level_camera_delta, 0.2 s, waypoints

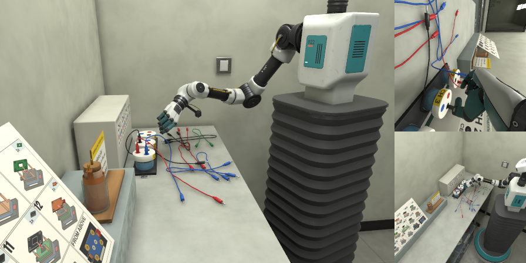R -161 390 1127, -74 65 -14, 18 -1 -98, 13, tips 18 27 106, 18 67 108, 6 44 74, -10 40 66, -21 39 59. Base. Camera 512, 0 33 95, 100 0 0

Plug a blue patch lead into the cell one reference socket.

R514502501500494482499t500501500i500500500m500500499r500500500l500500500 B500499500
